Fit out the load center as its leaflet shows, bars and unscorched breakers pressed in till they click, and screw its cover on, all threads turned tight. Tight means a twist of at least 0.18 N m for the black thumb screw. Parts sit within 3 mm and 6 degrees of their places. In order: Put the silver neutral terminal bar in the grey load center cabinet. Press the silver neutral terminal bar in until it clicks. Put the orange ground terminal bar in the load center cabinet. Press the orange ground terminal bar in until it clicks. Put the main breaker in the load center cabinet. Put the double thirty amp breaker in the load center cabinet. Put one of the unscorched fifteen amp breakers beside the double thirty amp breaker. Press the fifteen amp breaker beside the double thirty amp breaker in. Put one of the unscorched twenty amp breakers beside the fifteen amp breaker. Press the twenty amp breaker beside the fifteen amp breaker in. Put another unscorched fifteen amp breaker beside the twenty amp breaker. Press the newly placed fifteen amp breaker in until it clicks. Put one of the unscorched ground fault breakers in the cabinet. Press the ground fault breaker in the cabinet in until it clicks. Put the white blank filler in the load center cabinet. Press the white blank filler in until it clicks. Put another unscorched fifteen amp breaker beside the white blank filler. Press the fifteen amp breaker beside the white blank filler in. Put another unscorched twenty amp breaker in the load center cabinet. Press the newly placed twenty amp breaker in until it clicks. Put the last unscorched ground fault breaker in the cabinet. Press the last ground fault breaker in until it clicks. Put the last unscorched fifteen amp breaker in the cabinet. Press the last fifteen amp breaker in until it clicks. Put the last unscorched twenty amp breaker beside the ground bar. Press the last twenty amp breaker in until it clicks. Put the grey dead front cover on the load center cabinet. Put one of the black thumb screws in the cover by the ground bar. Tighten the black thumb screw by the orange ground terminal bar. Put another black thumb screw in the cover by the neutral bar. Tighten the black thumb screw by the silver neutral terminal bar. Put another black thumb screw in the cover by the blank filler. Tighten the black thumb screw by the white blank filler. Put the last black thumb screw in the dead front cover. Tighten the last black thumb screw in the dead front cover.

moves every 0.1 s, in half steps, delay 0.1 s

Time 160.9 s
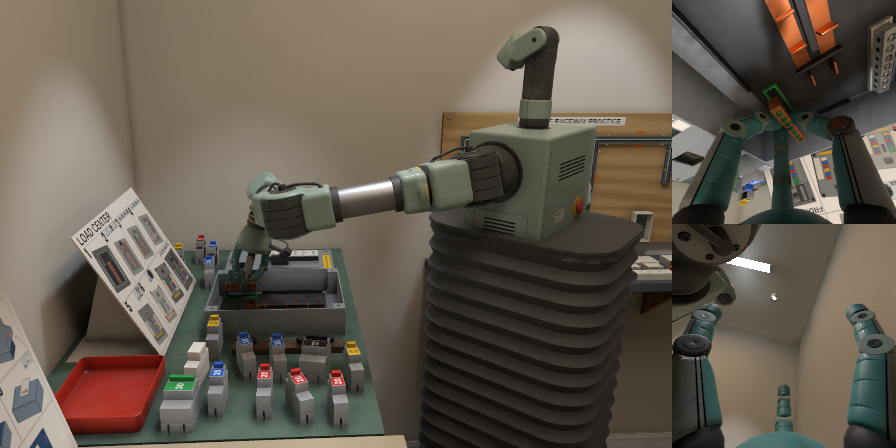C517 R605566634491401488460492591142t500418647i571541647m429541647e675643619 L444639586474597498507500400007t500516646i506493643m495493644e478576520

hold
hold
hold
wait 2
L501496498
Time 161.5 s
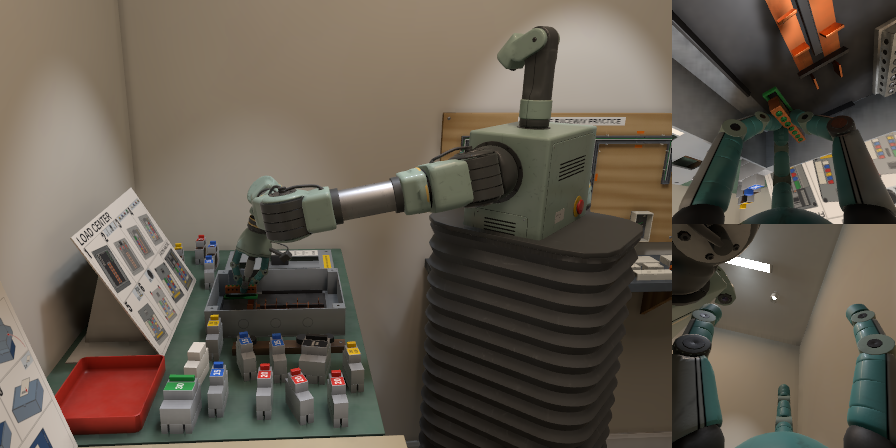C517 R605566634491401488460493591142t500418647i571541647m429541647e675643619 L444640586474597499507500400007t500516646i506493643m495493644e478576520

hold
hold
L501496498
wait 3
L504498505489496502500
L503502510480492501500
L504506512482492502500
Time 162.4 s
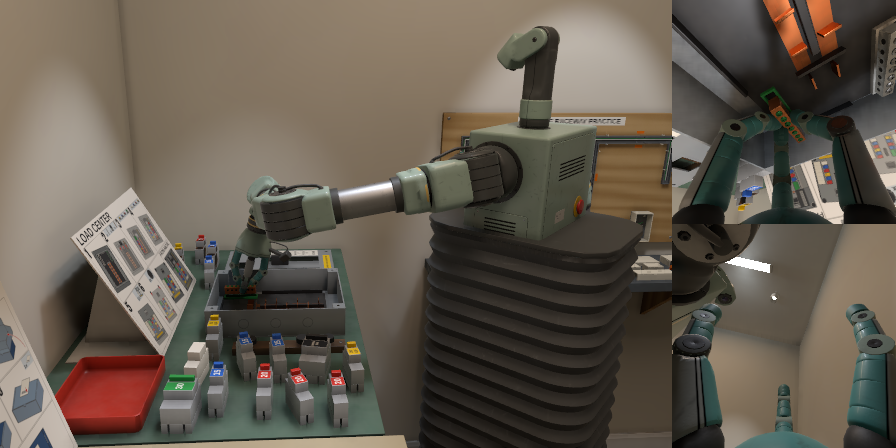C517 R605566634491401488460492591142t500418647i571541647m429541647e675643619 L444641586474596494509496400007t500516646i506493643m495493644e478575523

L503508507
L503512502
L504512498
hold
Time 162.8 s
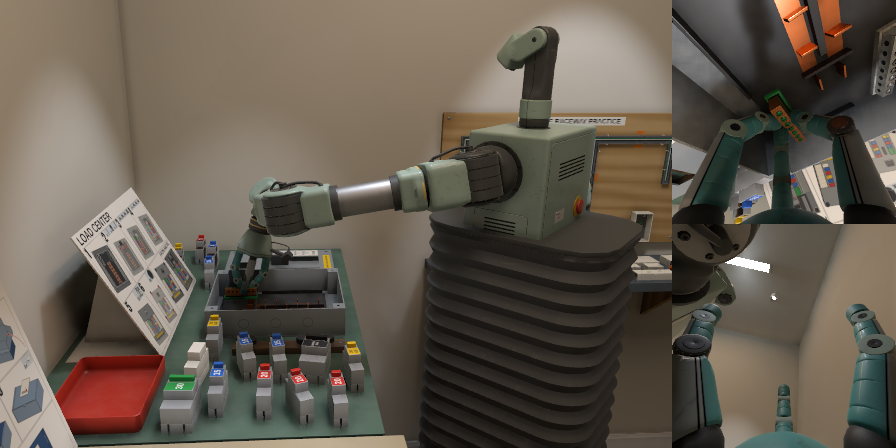C517 R605566634491401488460493591142t500418647i571541647m429541647e675643619 L444643587474596488511491401007t500516646i506493643m495493644e478576527

hold
hold
L503498500
hold
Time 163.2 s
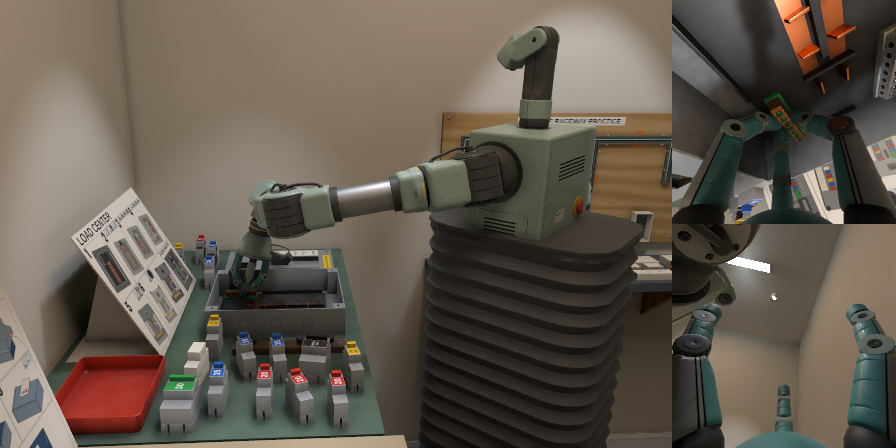C517 R605566634491401488460493591142t500418647i571541647m429541647e675643619 L444644587473596488511491401007t500516646i506493643m495493644e478576527

hold
L503496500t500486493i489510492m511510491
Lt500495497i499504497m501504497
Lt500505500i510498502m489497502
Lt500508501i514495503m485495503
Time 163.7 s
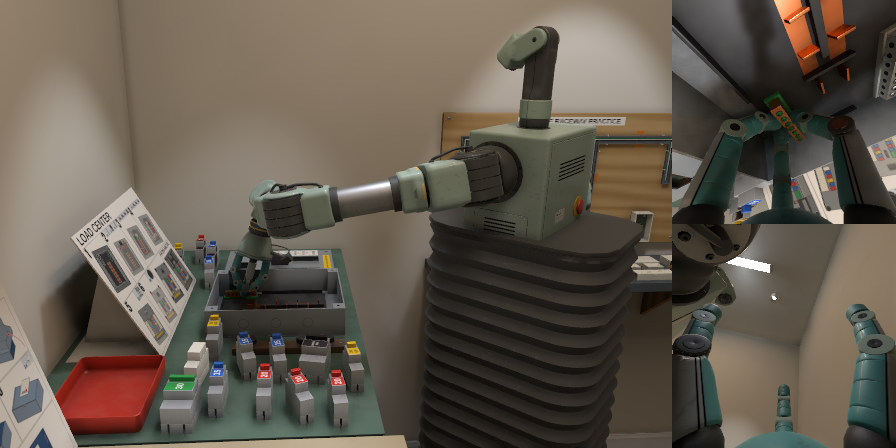C517 R605566634491401488460493591142t500418647i571541647m429541647e675643619 L444644587473596489511491401010t500517646i508492643m493492643e478576527

Lt500508501i515495504m484495504
Lt500505501i515494504m491497502
Lt500501500i514494504m497499501
hold
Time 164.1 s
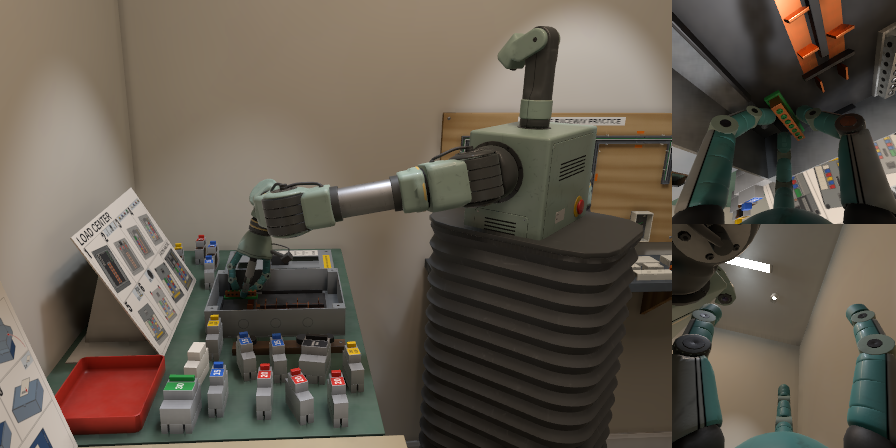C517 R605566634491401488460493591142t500418647i571541647m429541647e675643619 L444643587473596489511491401033t500525647i521488646m479488647e478576527

L502488501i503498501
L503470502
L500462497503502492500i501499501
L493470485508502479500i498501500
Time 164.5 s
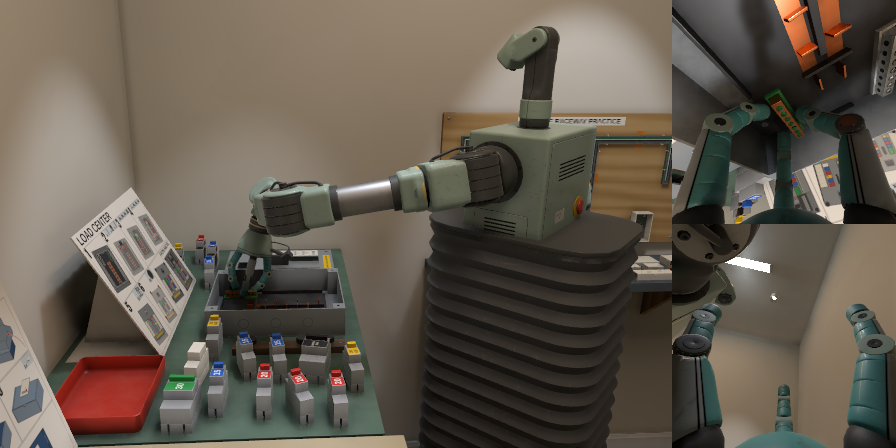C517 R605566634491401488460493591142t500418647i571541647m429541647e675643619 L444640587474596489511492401035t500524646i524487647m479488647e478574527

L488484475514504466500i497501499
L485492470518504457500
L488502475517504463500i498501500
L493518485510502475500
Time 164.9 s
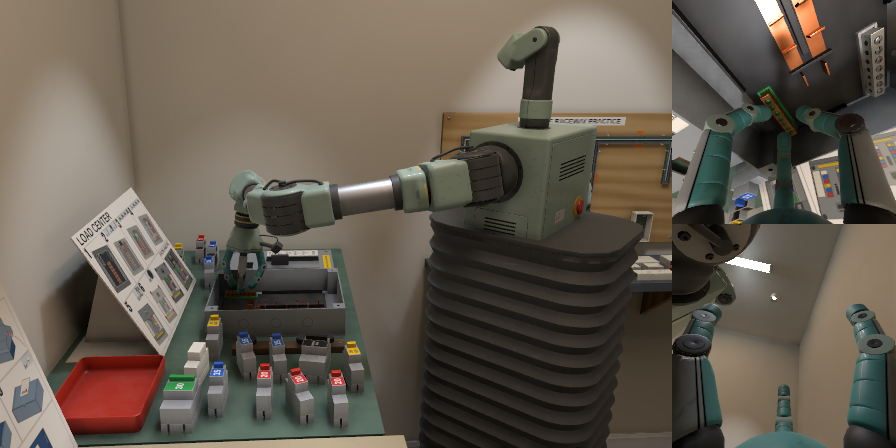C517 R605566634491401488460493591142t500418647i571541647m429541647e675643619 L443639584493600496508497400033t500524646i521487646m479488647e478574523

L499528494
L502532497
L503534495
L502534494m501498501
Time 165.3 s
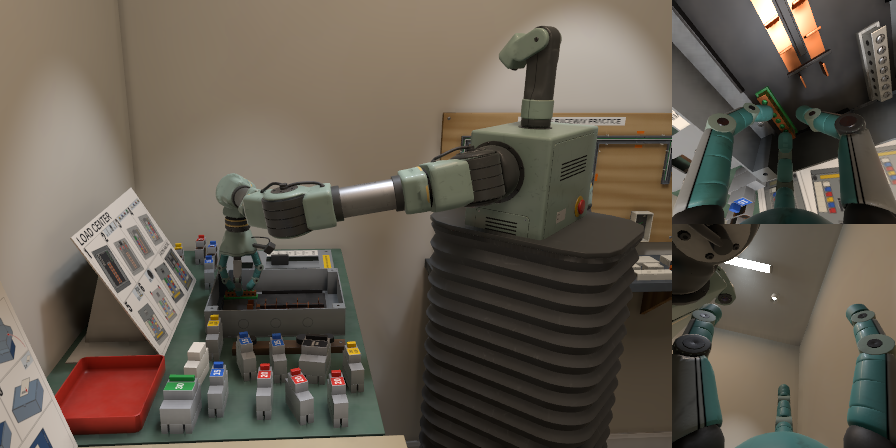C517 R606566634491401488460492591142t500418647i571541647m429541647e675642619 L442640584499600501507501400032t500524646i521490646m478490646e478575523

L502532494i500498501
L503532492496500499500m502497501
Li499497502m502496502
Li499496502
L503528492i499496503m502495502
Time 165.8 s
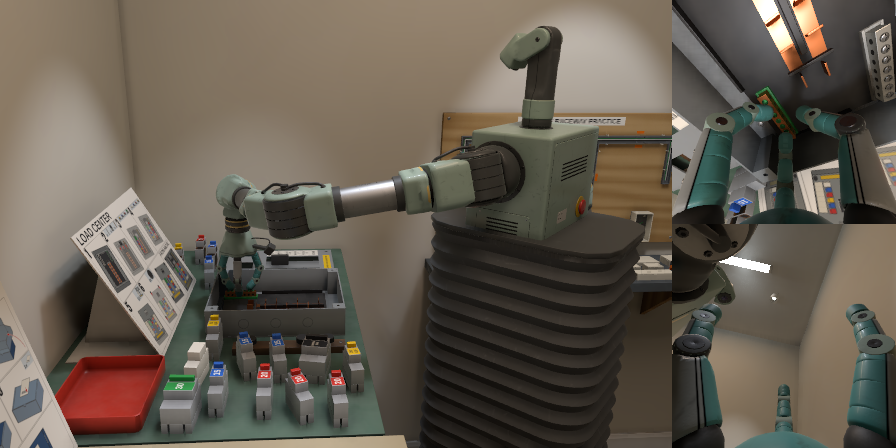C517 R605566635491401488460493591142t500418647i571541647m429541647e674643619 L442640584499600502507502400032t500524646i522490645m479490645e478576523

L503512492i499495503m502495503
L503494492t500505500i504492503m496491503
L503476495t500513500i512487503m488487502
L505454496i515488501m486487501
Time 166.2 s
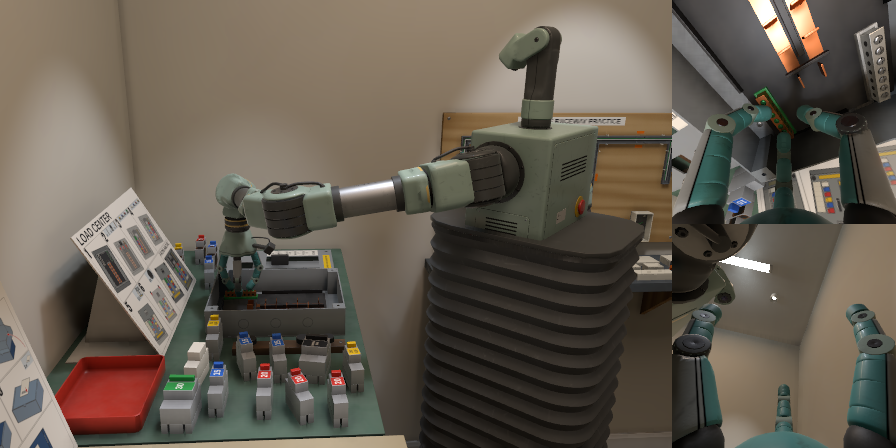C517 R605566635491401488460493591142t500418647i571541647m429541647e674643619 L442640583500600500507500400036t500527647i522486647m479486647e478575523

L511420488499502502500t500507500i511493500m489493500
L522398472499508502500i503501499m497501499
L547410433500532500500i499504499m501505499
L569440395500558500500i498504499
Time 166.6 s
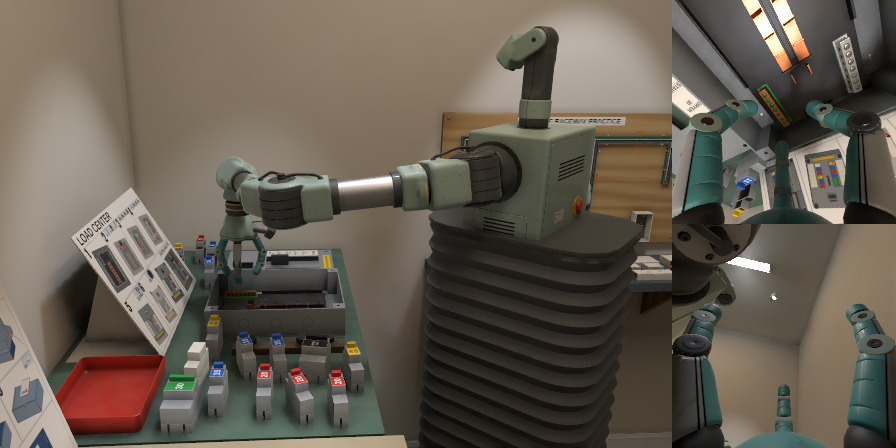C517 R605566634491401488460493591142t500418647i571541647m429541647e675643619 L444627580499600500504500400062t500537647i534478647m466478647e477569519

L587472366498584499500
L594488356498600499500
L597496353498610499500
L598498354498612499500
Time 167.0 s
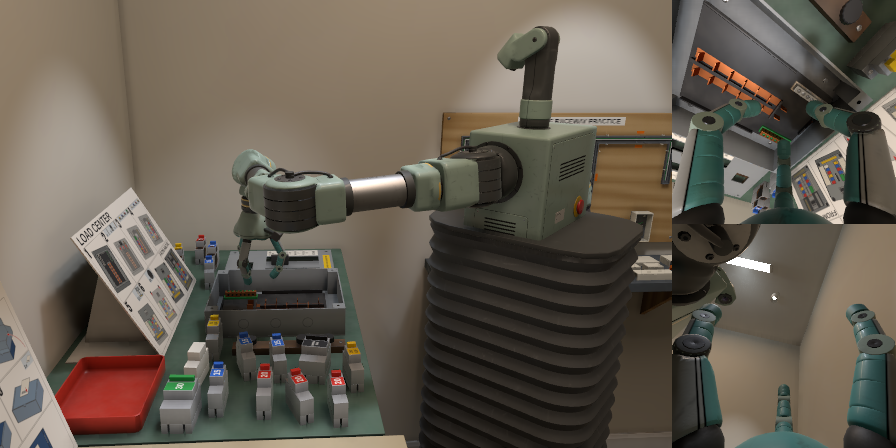C517 R605566634491401488460492591142t500418647i571541647m429541647e675643619 L457622558499600500458499409059t500537647i533481647m468481647e482564496

L598498354498612499500
L598498354498612499500
L598498354500612497500
L596500357498610499500
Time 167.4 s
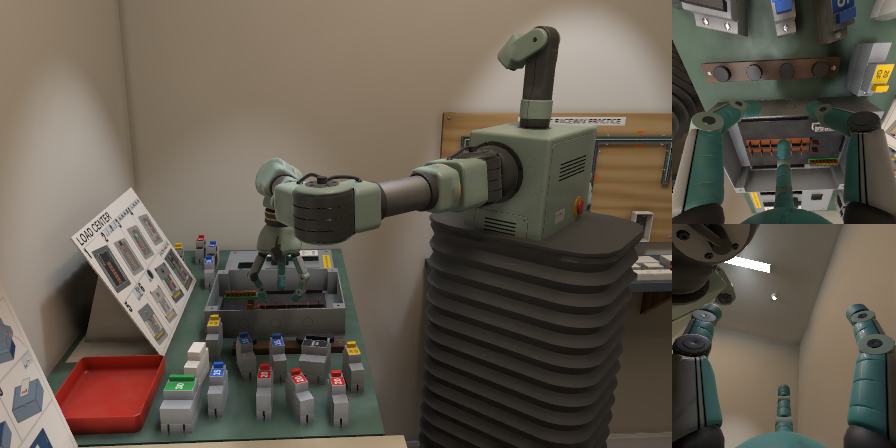C517 R605566634491401488460492591142t500418647i571541647m429541647e675643619 L473622533499600500411499454059t500537647i533481647m468481647e496560471

L592504366498596499500
L583512380498578499500e625482409
L562520409498550499500e596488440
L541528441498526499500
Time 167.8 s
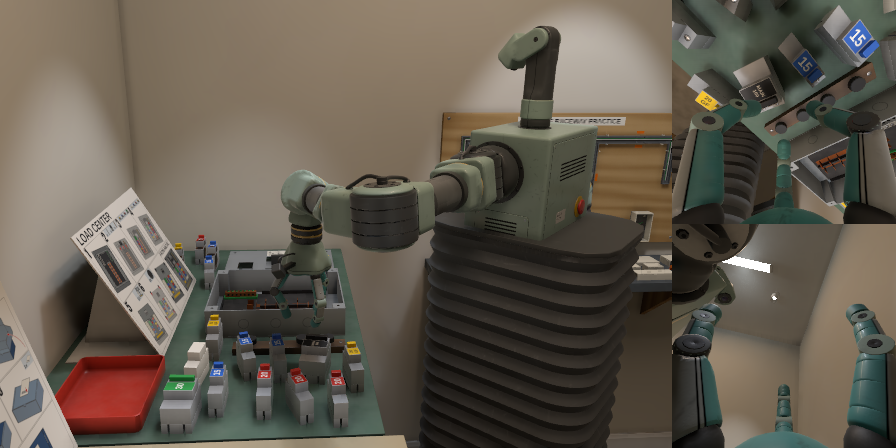C517 R605565634491401488460492591142t500418647i571541647m429541647e674642619 L489624509499600500400499509059t500537647i533481647m468481647e523556448

L521522471
hold
L504502498500502500500
hold
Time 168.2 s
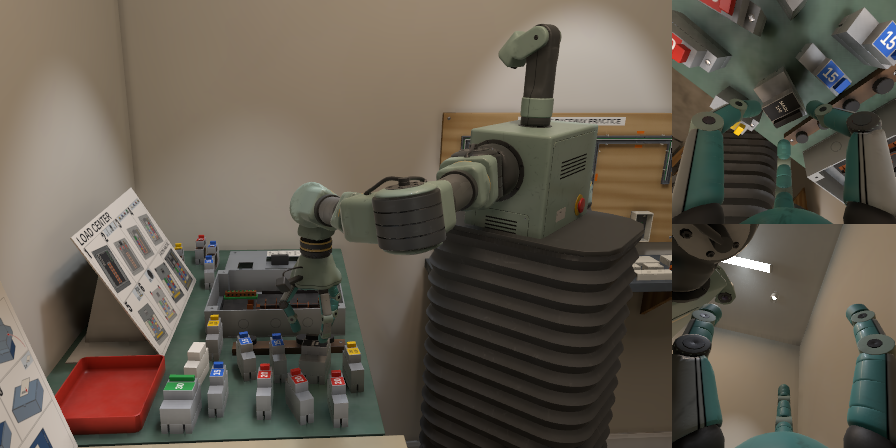C517 R605566634491401488460493591142t500418647i571541647m429541647e674642619 L491627506500600500401500514059t500537647i533481647m468481647e526555446

hold
hold
L503518500
L503538500501498498500
L504546501
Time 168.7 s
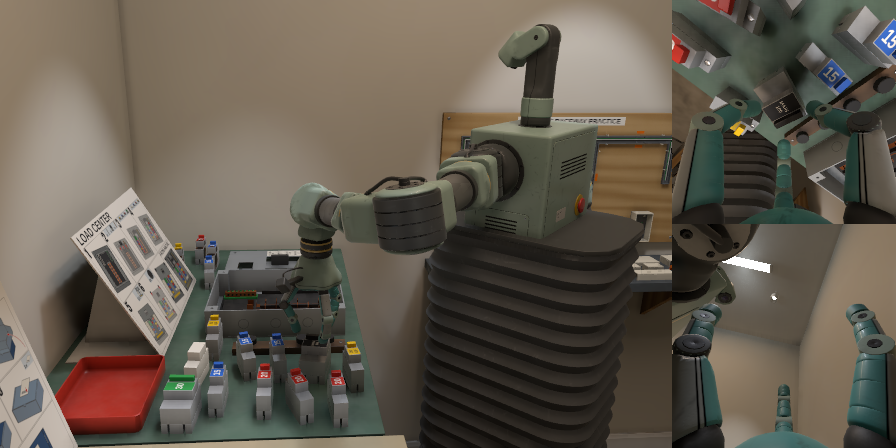C517 R605566634491401488460493591142t500418647i571541647m429541647e675642619 L492629505500600500401500514059t500537647i533481647m468481647e526556447

L504538501t500496500i496502500m504502500
L503522500t500488500i490506500m511506500
L503508500t500488500i490506500m511506500
Lt500498499i497502499m503502499
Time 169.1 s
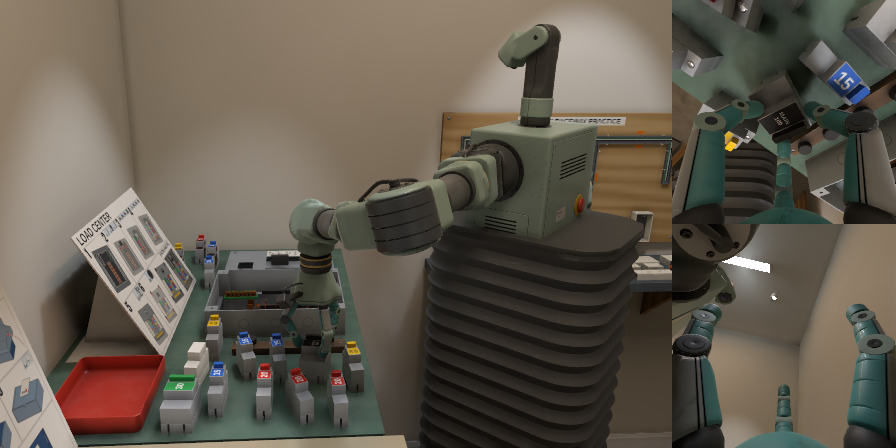C517 R605566634491401488460493591142t500418647i571541647m429541647e675642619 L492635506501600500401501514050t500532647i529483647m472483647e525556447

Lt500489495i484509492m516509492
Lt500477488i470517481m529517481
L503494500t500471485i464520476m535520476
L502478501m534519477
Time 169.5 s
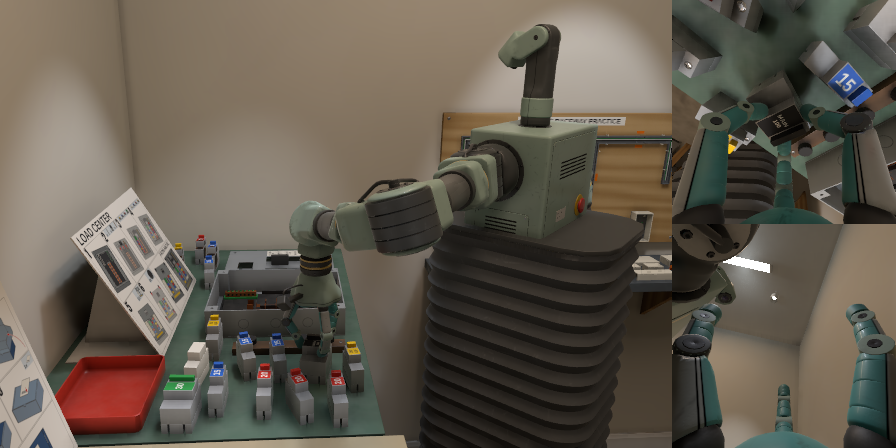C517 R605566634491401488460493591142t500418647i571541647m429541647e675642619 L492636505501600500401500514040t500528645i525486645m476487645e525556447

L502454501i466518478
L502420501t500474487
L499390504499498502500
L483376527499486502500e480498511
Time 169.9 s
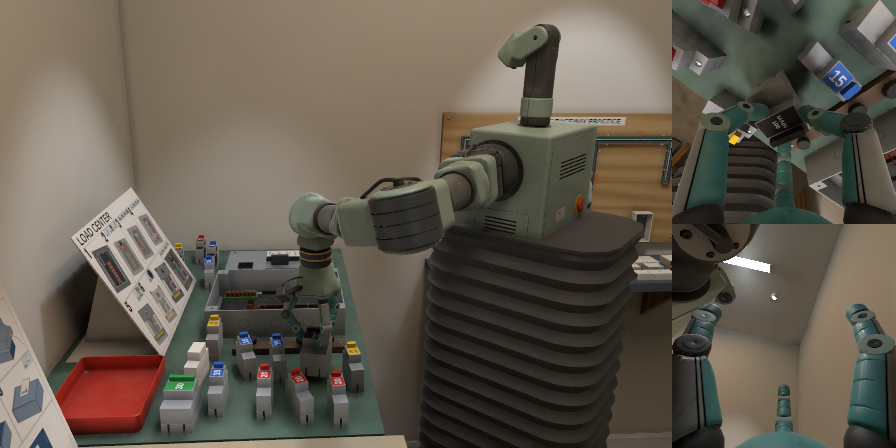C517 R605566634491401488460493591142t500418647i571541647m429541647e675642619 L491628505500600500401500513040t500527645i525486645m476487645e527554446

L462382554500466500500
L435414589500436500500
L413450613501408498500
L403478627500390500500
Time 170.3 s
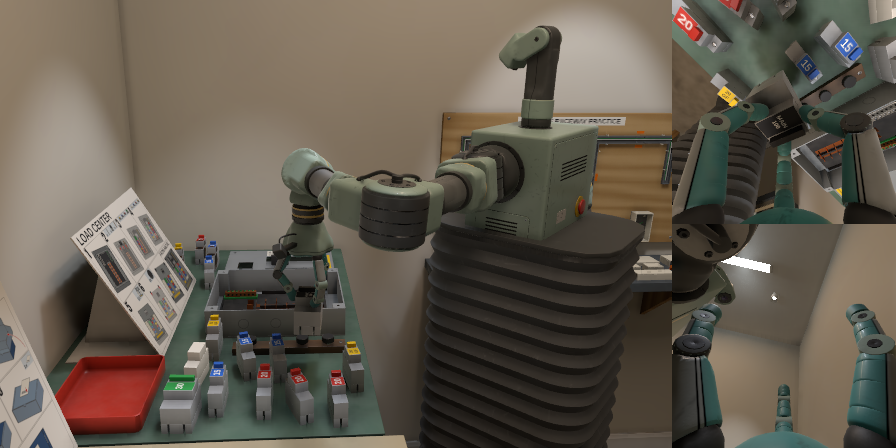C517 R605566634491401488460492591142t500418647i571541647m429541647e674642619 L486611513500600500400500496040t500527645i525486645m476487645e519555451

L399490632500382500500
L401494633500380500500i465518478m534518478
L403494635500380500500
L401494633500380500500e411514640
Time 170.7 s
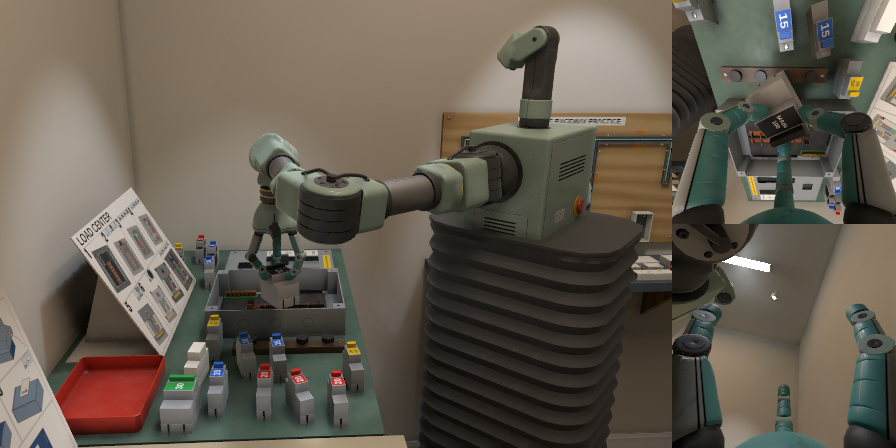C517 R605566634491401488460493591142t500418647i571541647m429541647e674642619 L466609537501600500429501429040t500527645i525486645m476487645e492560477

L401496633499382502500
L401502631500392503500
L408516624500410503500
L433552592500440503500m535517477
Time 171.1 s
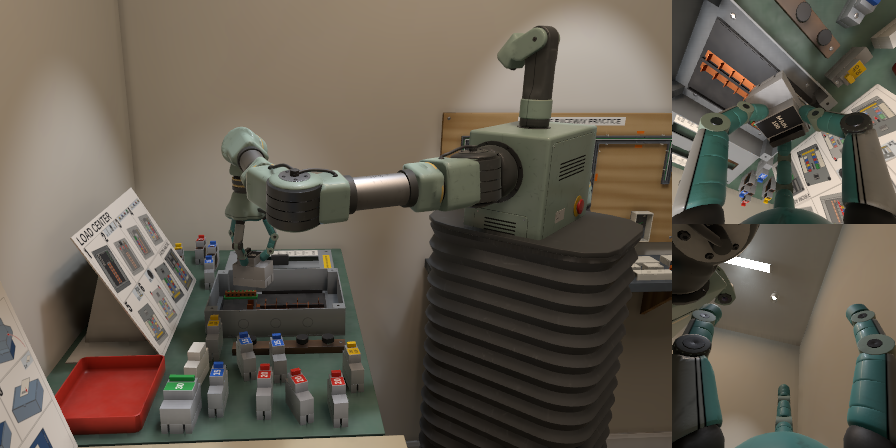C517 R605566634491401488460493591142t500418647i571541647m429541647e675642619 L449610560501600500488500401040t500527645i525486645m476487645e480562502

L462582554
L486588520
L498570503
L501540498502500501500
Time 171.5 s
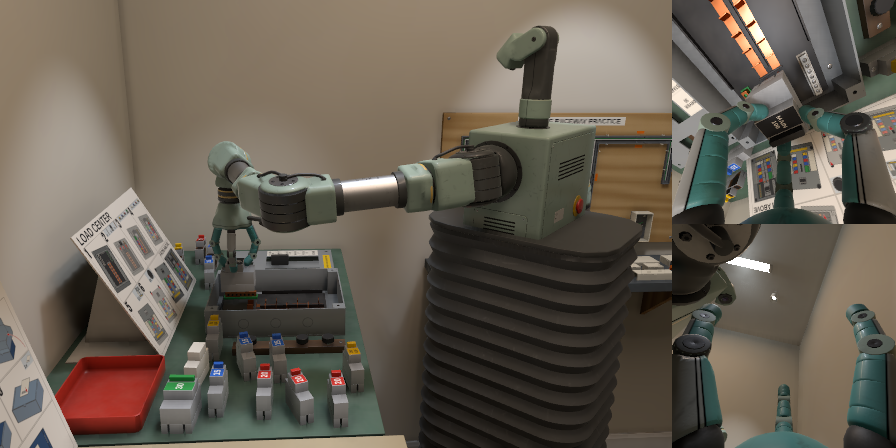C517 R605566635491401488460493591142t500418647i571541647m429541647e675642619 L442621570501600500508500400040t500527645i525486645m476486645e479568510

L503516500
hold
hold
hold
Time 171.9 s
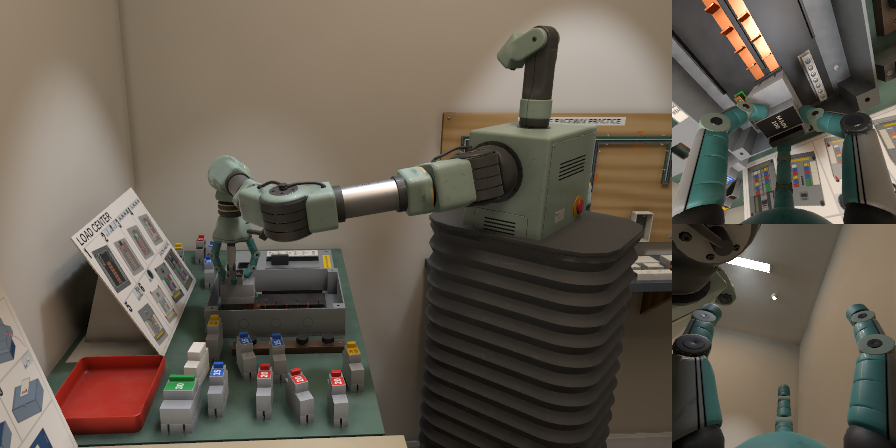C517 R605566634491401488460493591142t500418647i571541647m429541647e675642619 L442627569500600500508500400040t500527645i525486645m476486645e479571510

hold
L503498500502500501500
L503502500
L503508500502498501500
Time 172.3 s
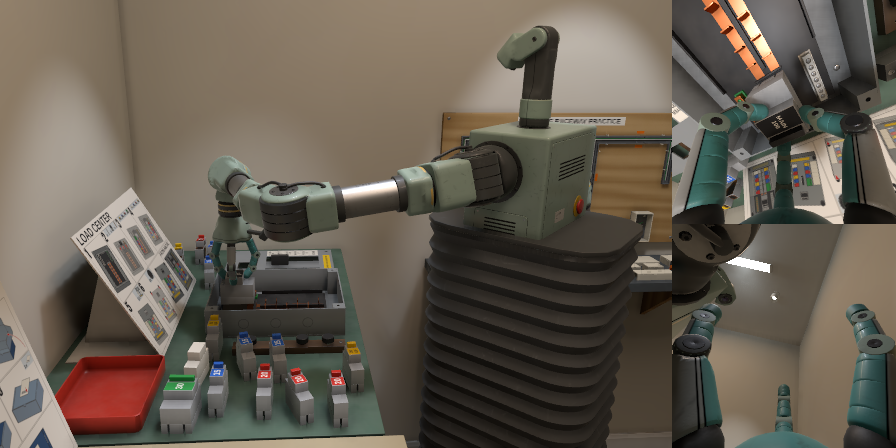C517 R605566634491401488460492591142t500418647i571541647m429541647e675642619 L441627569500600501508501400040t500527645i525486645m476486645e479571510

L503512500
L503516500
L503518500
L504520501
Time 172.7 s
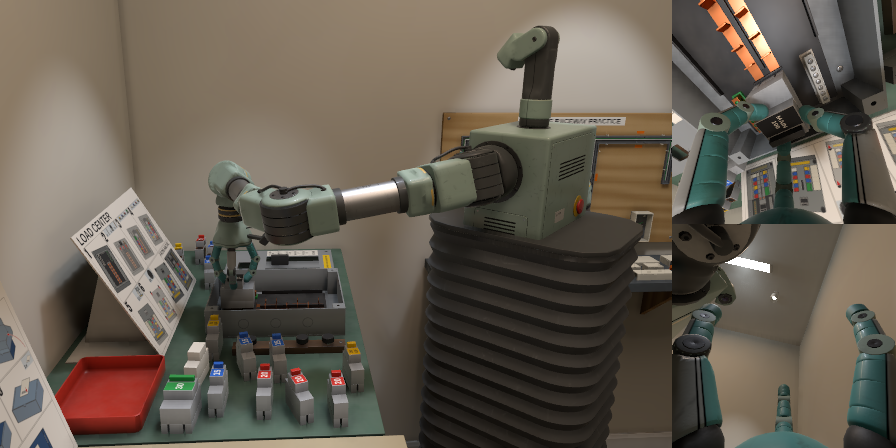C517 R605566634491401488460493591142t500418647i571541647m429541647e675642619 L441631569500600501509501400040t500527645i525486645m476486645e480574509

L504522501
L503526500
L503530500t500475488i464517477m535517477
L503530500
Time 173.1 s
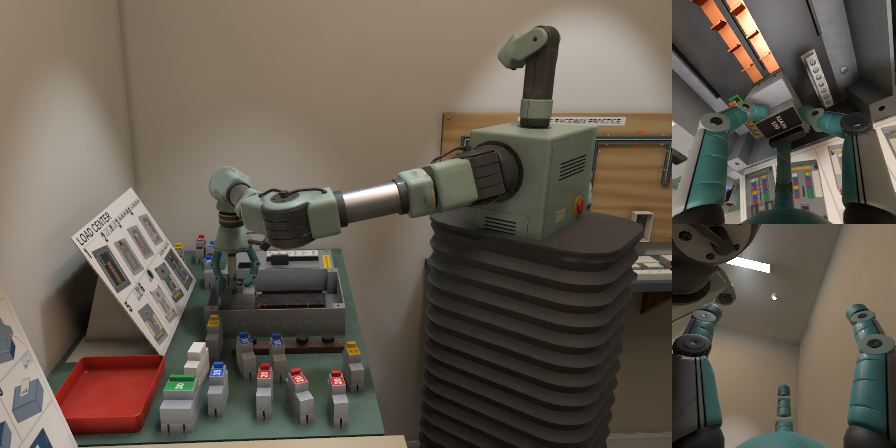C517 R605566634491401488460492591142t500418647i571541647m429541647e675642619 L441633569499600502509502400039t500527644i525486645m476486645e480575509

L503530500t500475487i466519478m534520477
hold
hold
hold
L504508498i466518479m533518479
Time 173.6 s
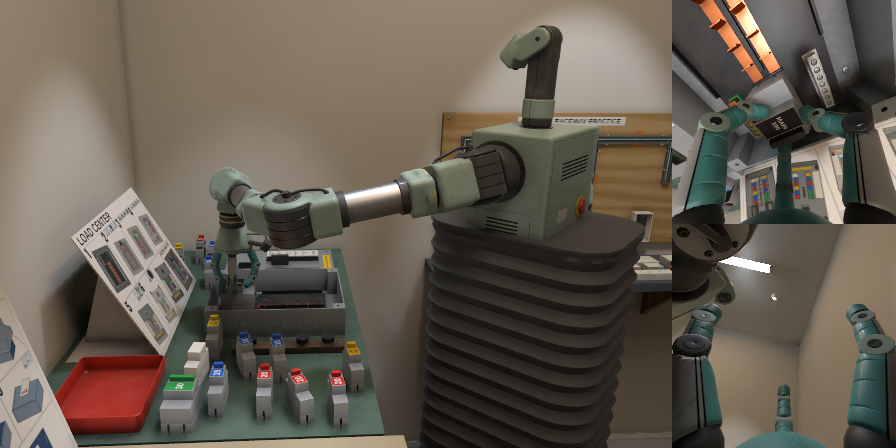C517 R605566634491401488460493591142t500418647i571541647m429541647e674642619 L441633570499600502509502400039t500527644i525487644m476487644e480575510

L504496498t500480492i473514486m526515486
L504494498t500493498i490505497m510505497
L504494498t500501500i501500500m500499500
Lt500502500i501499500m499499500
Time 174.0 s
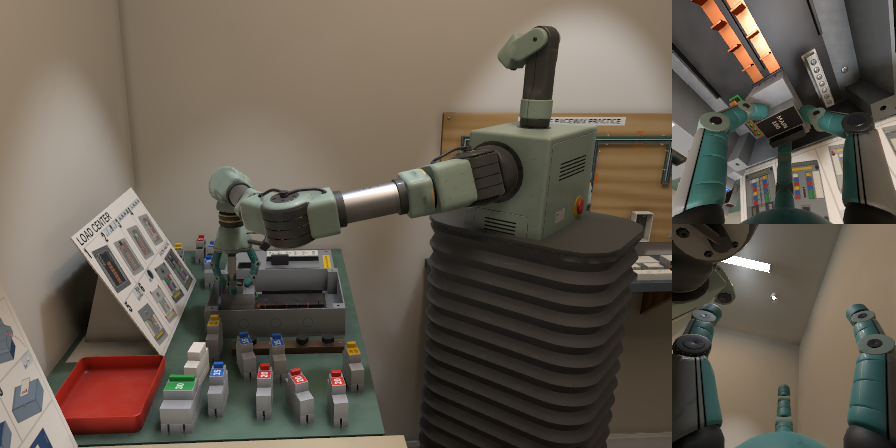C517 R605566635491401488460493591142t500418647i571541647m429541647e674642619 L441633570500600501509501400041t500528645i526486645m475487645e480575510

Li501499500m499499500
Lt500501500
hold
Lt500500499m500500499
L503494500i501500499
L503480500
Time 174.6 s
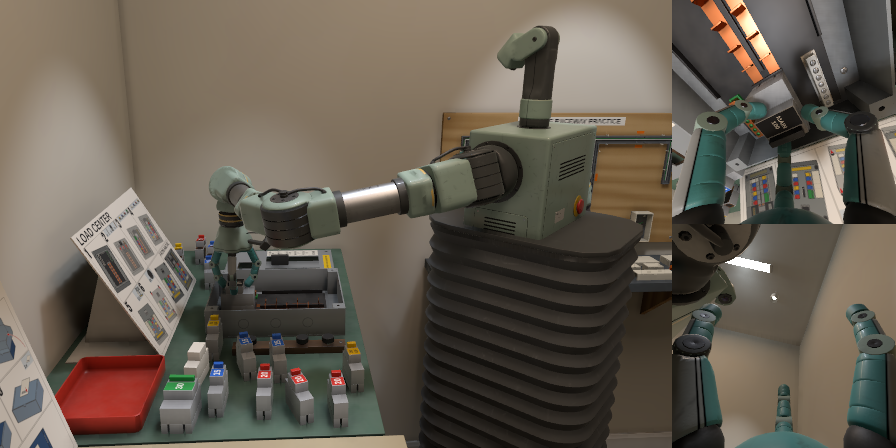C517 R605566634491401488460493591142t500418647i571541647m429541647e675642619 L442633569500600501509501400046t500530644i528485645m473485645e480575509

L502460497500502500500
L500440476500506500500
L501430447500512500500t500502501i501499501m498499501
L498442403499530502500t500504502i502498501m497498501
